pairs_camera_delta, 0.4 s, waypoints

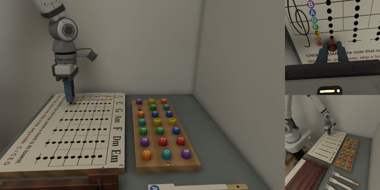R -251 6 725, -3 93 36, 7 36 -93, 21. Camera 305, 2 -93 -37

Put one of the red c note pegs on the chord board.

position x=+0 y=+10 z=+4 rotation rx=+0.1 ry=+0.0 rz=-0.1 grip=-9
